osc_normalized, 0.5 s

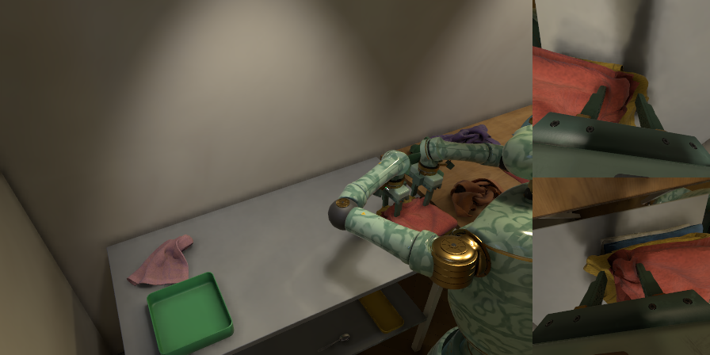R 482 -63 97, -4 7 -100, -100 -1 4, 53. L 488 63 99, -3 -7 -100, 100 1 -3, 53. Base. Camera -292 871 1152, 70 -30 -64, -43 -90 -6

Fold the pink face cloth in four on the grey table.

[0.005, 0.022, 0.420, -0.006, -0.045, 0.000, -0.01, 0.002, 0.023, 0.420, -0.006, -0.054, -0.001, -0.01, 0.000, 0.000, 0.000]
